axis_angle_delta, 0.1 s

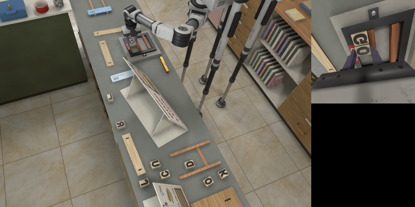R 641 -113 56, 0 -1 -100, -100 9 0, 41. Base. Camera 1085 1010 1212, -27 -46 -84, -89 45 4

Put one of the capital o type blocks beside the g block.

position: 0.0 -0.2 -0.4; rotation: -0.45 -0.89 -0.03 0.1; gripper: 3.5
